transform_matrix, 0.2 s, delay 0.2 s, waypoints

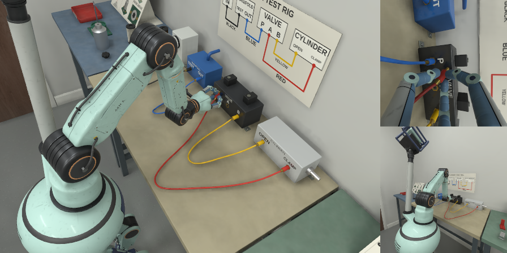R 578 235 86, 88 39 -27, 44 -50 75, 13, tips 0 -16 146, 10 6 145, -13 9 146. Base. Camera 45 -589 924, 31 61 -73, 90 -43 2
matrix: -0.159 0.444 0.882 0.578 0.776 -0.496 0.390 0.235 0.611 0.746 -0.266 0.086; gripper: 0.013; thumb: 0.000 -0.016 0.146; index: 0.010 0.006 0.145; middle: -0.013 0.009 0.146
base: 0.000 0.000 0.000

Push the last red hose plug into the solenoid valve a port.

matrix: -0.026 0.369 0.929 0.578 0.847 -0.485 0.216 0.212 0.531 0.793 -0.300 0.082; gripper: 0.010; thumb: 0.000 -0.014 0.146; index: 0.010 0.007 0.145; middle: -0.012 0.005 0.145
